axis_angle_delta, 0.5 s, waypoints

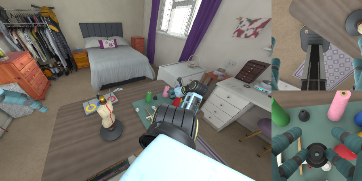R 118 -650 176, 50 -46 -73, -67 -74 1, 40, tips 19 -28 131, 19 28 131, -19 19 130, -19 -19 130. L 452 -14 405, 0 0 -100, 0 -100 0, 112, tips 19 66 131, 19 -66 131, -19 -66 131, -19 66 131. Base. Head -60 39. Camera 105 -65 623, 38 -67 -63, -87 -50 1

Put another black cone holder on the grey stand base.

right position: 14.0 4.8 0.9; rotation: -0.02 -0.05 1.00 10.6; gripper: 4.1; thumb: 0.0 0.0 0.0; index: 0.0 0.1 0.0; middle: 0.0 -1.6 -0.6; ring: 0.0 1.6 -0.6
left position: 0.0 -0.1 0.0
base: 0.0 0.1 0.1
head: 0.1 0.0
